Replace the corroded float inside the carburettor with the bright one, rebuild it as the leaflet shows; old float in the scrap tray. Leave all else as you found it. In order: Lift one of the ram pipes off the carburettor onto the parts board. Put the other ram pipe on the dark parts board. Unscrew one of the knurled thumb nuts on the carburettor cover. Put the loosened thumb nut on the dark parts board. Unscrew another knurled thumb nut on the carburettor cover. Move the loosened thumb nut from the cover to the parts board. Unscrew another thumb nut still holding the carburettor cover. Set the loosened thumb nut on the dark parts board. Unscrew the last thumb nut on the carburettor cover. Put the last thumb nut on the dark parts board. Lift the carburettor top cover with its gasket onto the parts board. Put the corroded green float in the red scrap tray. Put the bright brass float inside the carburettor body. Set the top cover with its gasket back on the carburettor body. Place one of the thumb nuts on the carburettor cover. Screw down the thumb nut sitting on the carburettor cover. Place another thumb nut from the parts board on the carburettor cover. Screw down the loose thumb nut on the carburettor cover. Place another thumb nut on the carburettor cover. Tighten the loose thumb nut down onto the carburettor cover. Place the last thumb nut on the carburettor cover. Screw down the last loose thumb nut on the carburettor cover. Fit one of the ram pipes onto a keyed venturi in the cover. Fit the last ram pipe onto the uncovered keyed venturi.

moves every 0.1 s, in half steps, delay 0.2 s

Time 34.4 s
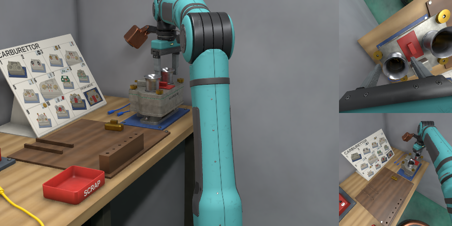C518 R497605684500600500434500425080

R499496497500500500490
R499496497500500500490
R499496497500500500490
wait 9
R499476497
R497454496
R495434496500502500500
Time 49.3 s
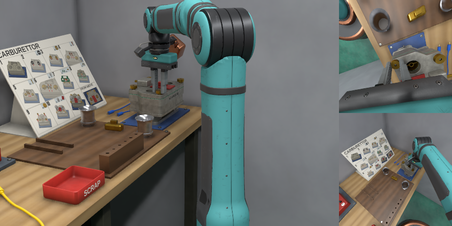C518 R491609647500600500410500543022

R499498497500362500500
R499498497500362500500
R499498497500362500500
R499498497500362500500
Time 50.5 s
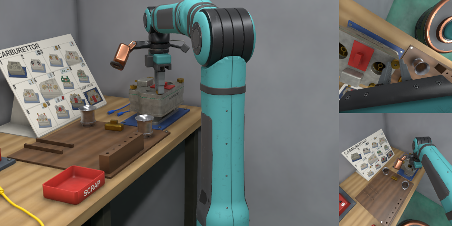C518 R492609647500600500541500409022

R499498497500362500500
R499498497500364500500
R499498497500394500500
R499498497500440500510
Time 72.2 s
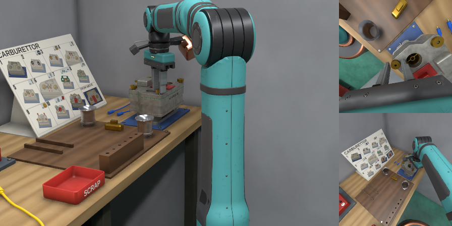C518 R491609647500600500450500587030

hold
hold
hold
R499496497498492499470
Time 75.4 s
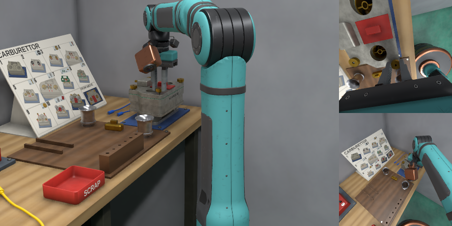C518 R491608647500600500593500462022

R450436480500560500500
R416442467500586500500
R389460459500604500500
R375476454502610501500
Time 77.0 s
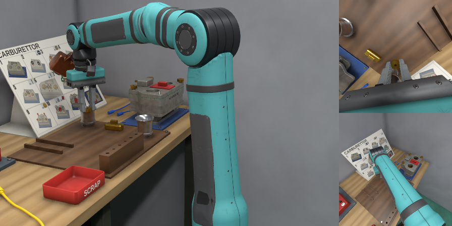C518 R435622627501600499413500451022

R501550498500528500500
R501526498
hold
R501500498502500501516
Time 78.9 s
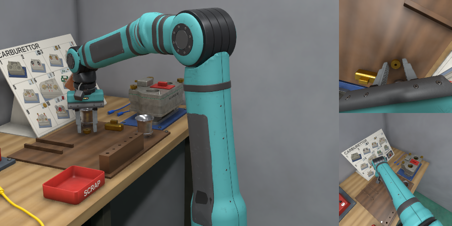C518 R434636627500600500402500481038

R504406502500560500500
R508382506500592500500
R517366515500616500500
R526362524500628500500
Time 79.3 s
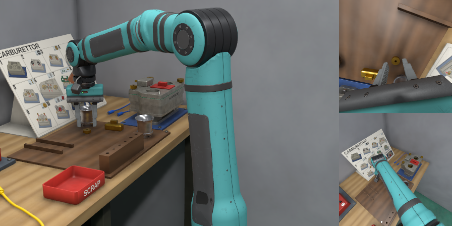C518 R434630627500600500400500495038

R542372541500632500500
R557388557500634500500
R574418576500632500500
R589448591500632500500
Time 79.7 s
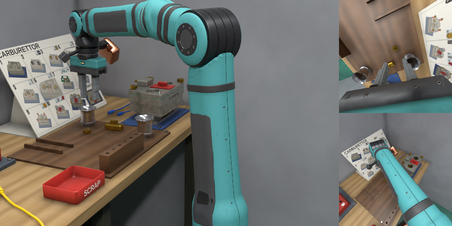C518 R438607630500600500421500562038

R598476600498632499500
R601494603498632499500
R599512602498632499500
R592526594501626498500
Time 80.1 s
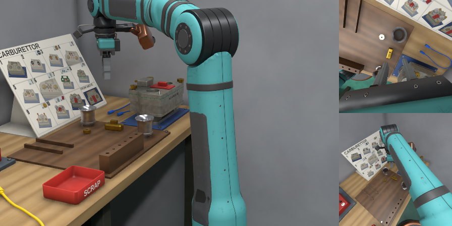C518 R451596645499600500488500599038

R570544570501604498500
R546554543501576498500
R521556517500544500500
R508552506
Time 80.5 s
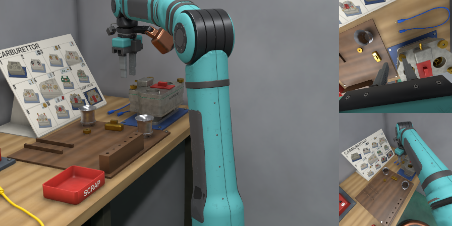C518 R467600661500600500558500582038

R502534501
hold
hold
hold
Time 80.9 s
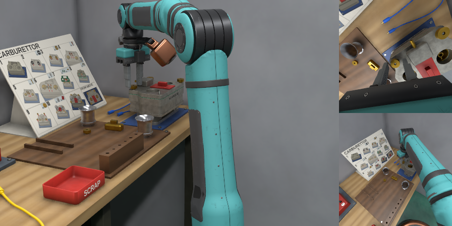C518 R469609664500600500572500569038

R499498497
hold
R497498496
hold
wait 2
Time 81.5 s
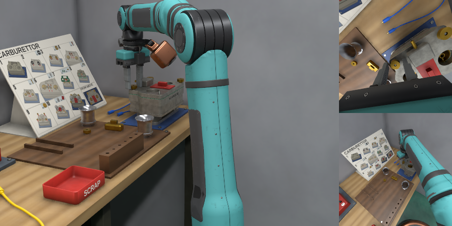C518 R469610664500600500572500569038

hold
R499498497500500500462
hold
hold
hold
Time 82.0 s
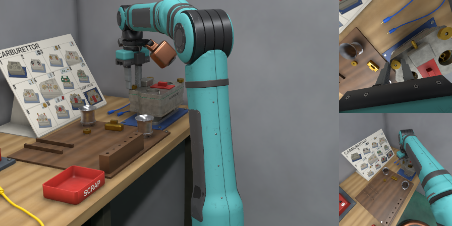C518 R469610664500600500572500569023

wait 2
R500498496500454500500
R500498496500408500500
R500498496500370500500
R500498496500360500500
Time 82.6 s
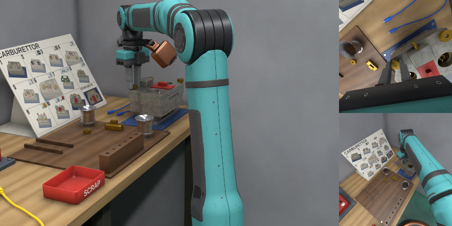C518 R469610664500600500564500577022

R499498497500360500500
R499498497500360500500
R499498497500358500500
R499498497500358500500
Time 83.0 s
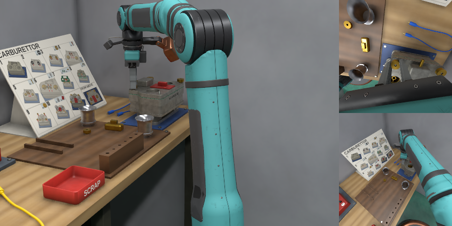C518 R469610663500600500489500599022

R499498497500360500500
R499498497500360500500
R499498497500360500500
R499498497500360500500
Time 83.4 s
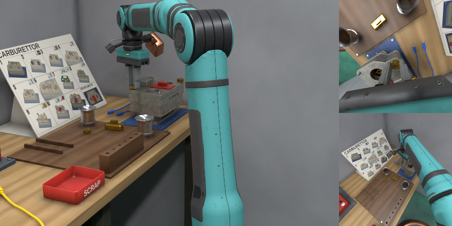C518 R469610663500600500419500558022

R499498497500360500500
R499498497500360500500
R499498497500360500500
R499498497500360500500
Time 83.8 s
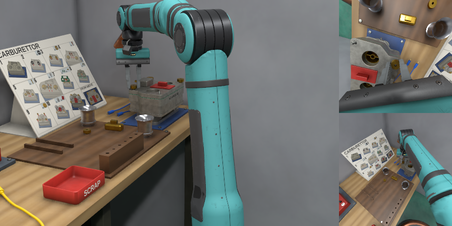C518 R469610663500600500402500480022

R499498497500360500500
R499498497500358500500
R499498497500358500500
R497498496500360500500
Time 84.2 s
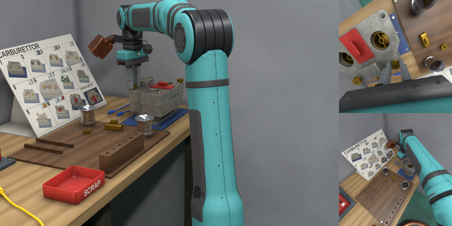C518 R469610663500600500448500414022

R497498496500360500500
R497498496500360500500
R497498496500360500500
R497498496500360500500
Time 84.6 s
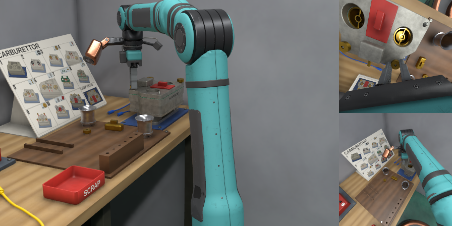C518 R469610663500600500529500404022

R497498496500360500500
R497498496500360500500
R497498496500360500500
R497498496500392500500
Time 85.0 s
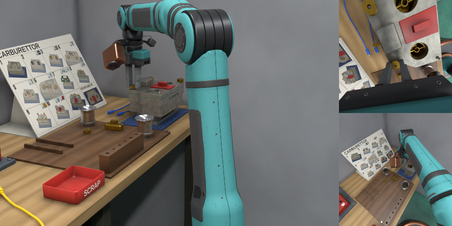C518 R469610664500600500590500456022

R498498495500438500510
R500498496500508500508
R500498496500570500500
R501496498500614500500
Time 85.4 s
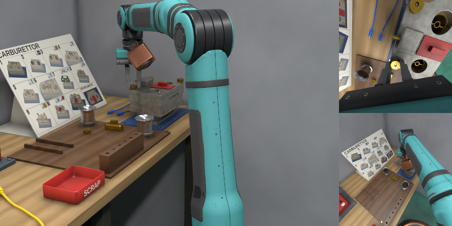C518 R469610663500600500599500512031

R501498498500634500500
R499498497500638500500
R499498497500638500500
R499496497500636500500
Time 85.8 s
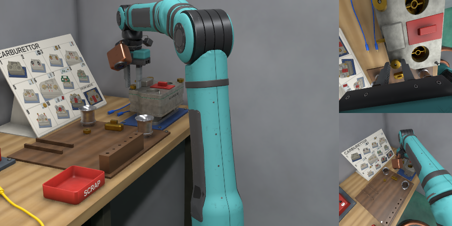C518 R469610663500600500587500452030

R501496498500636500500
R501498498502636501500
R501498498502636501500
R501498498502636501500
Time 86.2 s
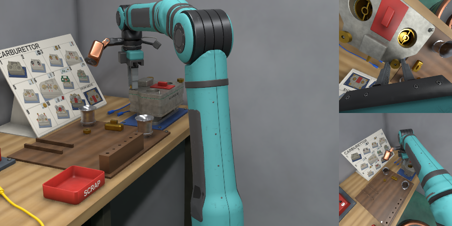C518 R469610663501600499526499403030

R501496498502636501500
R501496498502636501500
R499496497502636501500
R499498497500636500500
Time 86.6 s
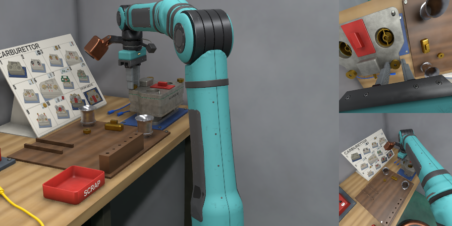C518 R469610663500600500448500415030

R499498497500638500500
R501498498500638500500
R501498498501636498500
R501498498501636498500
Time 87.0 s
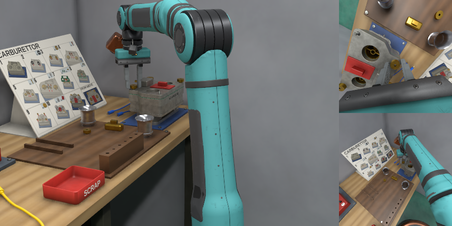C518 R469610663500600499402500479030

R499498497501636498500
R499498497501636498500
R499496497500636500500
R499496497500636500500
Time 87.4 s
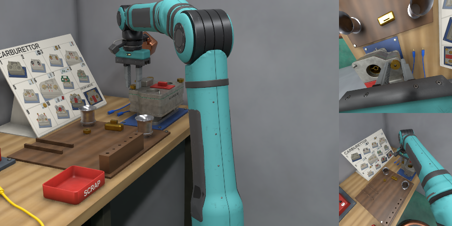C518 R469610663500600500417500556030

R501498498500636500500
R501498498500636500500
R501498498500636500500
R499498497500636500500
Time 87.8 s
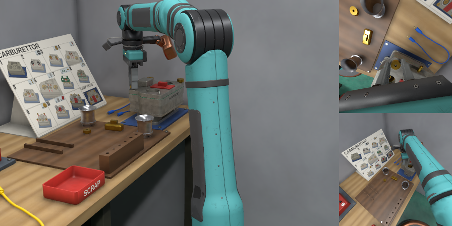C518 R469610663500600500482500598030

R499498497498616499500
R499498497498574499500
R501498498498534499500
hold
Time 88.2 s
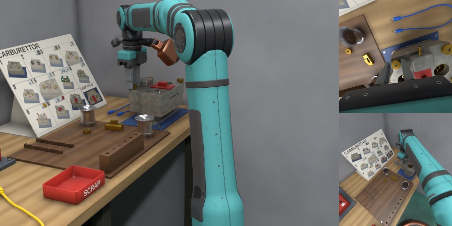C518 R469610663500600500554500584030

hold
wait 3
R501496498
hold
hold
